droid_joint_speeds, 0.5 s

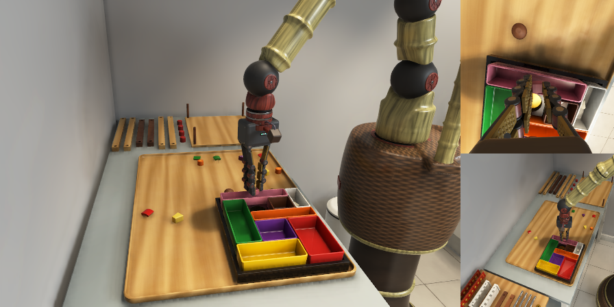R joints -37 15 34 91 0 40 93, 475 333 938, 0 -1 -100, -83 -56 0, 17. Torso joints 247. Base. Camera 423 1164 1379, 13 -91 -39, -99 -15 3

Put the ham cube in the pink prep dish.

[0.00, 0.01, 0.01, 0.00, 0.00, -0.02, 0.00, 0.82, 0.000, 0.000, 0.000, 0.000]
